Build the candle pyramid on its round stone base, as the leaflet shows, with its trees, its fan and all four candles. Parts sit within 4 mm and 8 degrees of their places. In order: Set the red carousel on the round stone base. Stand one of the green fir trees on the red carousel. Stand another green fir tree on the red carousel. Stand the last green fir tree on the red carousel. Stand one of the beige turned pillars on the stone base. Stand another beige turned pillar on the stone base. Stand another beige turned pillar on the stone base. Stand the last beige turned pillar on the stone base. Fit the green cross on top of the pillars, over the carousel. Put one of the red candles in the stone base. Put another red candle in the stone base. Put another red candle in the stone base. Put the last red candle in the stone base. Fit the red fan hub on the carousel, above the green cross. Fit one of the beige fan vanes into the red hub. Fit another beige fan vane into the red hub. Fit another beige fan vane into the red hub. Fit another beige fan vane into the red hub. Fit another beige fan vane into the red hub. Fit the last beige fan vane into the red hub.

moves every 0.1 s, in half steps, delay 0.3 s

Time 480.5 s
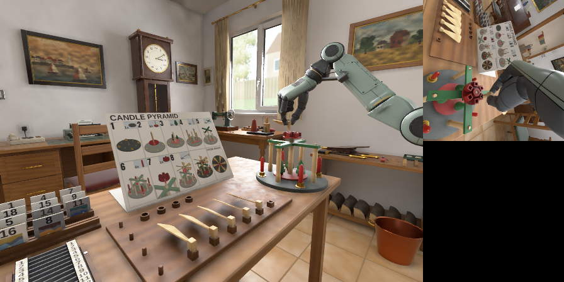C509 R575510441498595532400501493000t520544648i522569650m508555575r487552568e641510376

R500510500
R500510502
R500510500
R500510500
R500510500
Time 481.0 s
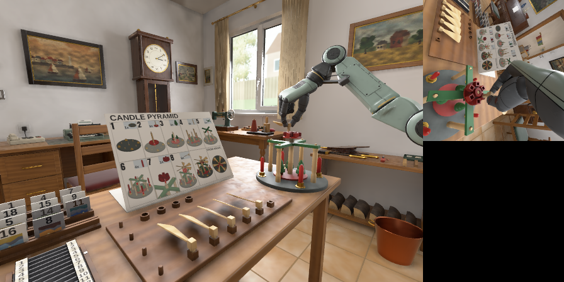C509 R575512441496595532400498493000t520544648i522569650m508555575r487552568e643511374

R500510500
R500510500
R500508500
R500504500
hold
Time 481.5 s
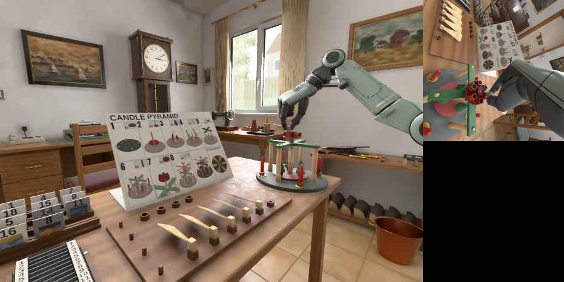C509 R575515441496595532400498493000t520544648i522569650m508555575r487552568e644511372

hold
R500500500t501508498i501491497
Rt501500500i500499500
Rt500499500i500501500
R500500500
Rt500500499i500501500
